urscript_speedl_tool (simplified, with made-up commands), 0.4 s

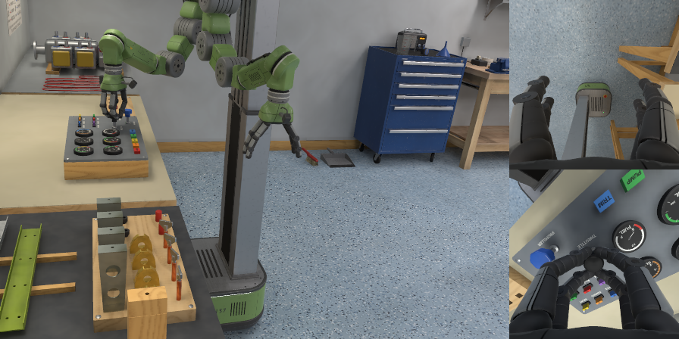R -459 529 1733, 0 100 0, -31 0 -95, 2, tips 19 -10 146, 18 8 146, -18 7 146, -18 -6 145. L 93 479 1340, 0 100 0, -96 0 -27, 126, tips 18 74 147, 18 -74 147, -18 -74 147, -18 74 147. Base. Camera 647, 3 37 93, 100 -9 0

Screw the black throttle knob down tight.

right: speedl(in_tool([-0.001, 0.000, -0.001, 0.00, 0.00, 0.29]), a=5)
right: rq_move(255)
right: set_thumb([0.000, 0.000, 0.000])
right: set_index([0.000, 0.000, 0.000])
right: set_middle([0.000, 0.000, 0.000])
right: set_ring([0.000, 0.000, 0.000])
left: speedl(in_tool([0.000, 0.000, 0.000, 0.00, 0.00, 0.00]), a=5)
left: rq_move(0)
left: set_thumb([0.000, 0.000, 0.000])
left: set_index([0.000, 0.000, 0.000])
left: set_middle([0.000, 0.000, 0.000])
left: set_ring([0.000, 0.000, 0.000])
set_base([0.000, 0.000, 0.000])
